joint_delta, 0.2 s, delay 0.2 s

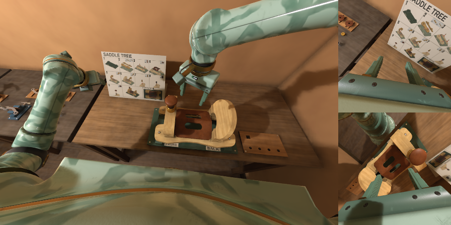R joints 118 18 -115 108 133 -80 133, 385 -48 330, 0 1 -100, 50 87 1, 72. L joints 15 41 -2 122 65 -119 -101, 465 403 275, 57 23 -79, 37 -93 0, 62. Torso joints 489. Base. Camera 96 8 654, 54 6 -84, 11 -99 0

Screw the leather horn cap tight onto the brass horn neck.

R554629480610514473483500 L500500500499499501499500 B500500500
